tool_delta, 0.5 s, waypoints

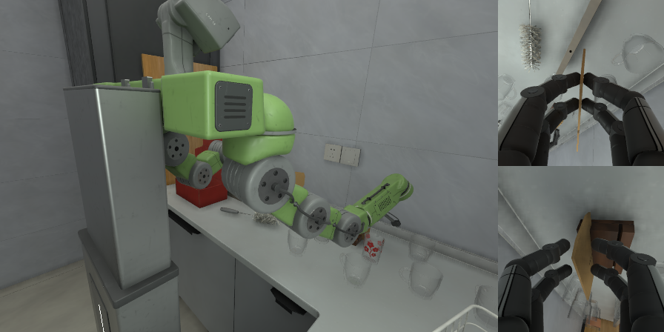R 499 480 851, -8 87 49, -76 26 -59, 24, tips 18 -20 147, 18 20 147, -18 20 147, -18 -20 147. L 114 338 1125, 23 95 -19, 29 12 95, 0, tips 18 8 146, 18 -7 147, -18 -8 147, -18 7 147. Base. Camera 554, 1 27 96, 100 -4 0

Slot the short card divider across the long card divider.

R500501501500500500489t500505500i500494500m500494500r500505500 L500500500t500496499i500507497m500506498r500492497 B500500500
